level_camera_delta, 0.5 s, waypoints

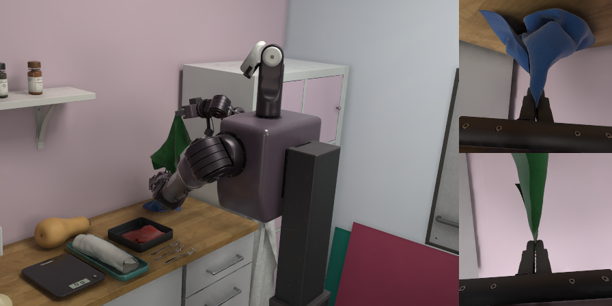R -166 387 1860, -73 28 62, -65 1 -76, 2. L -237 725 1986, -12 38 92, -99 0 -13, 2. Base. Camera 1708, 2 27 96, 100 -6 0

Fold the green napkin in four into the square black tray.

R503478495502499504498 L496517496497499499498 B500500500
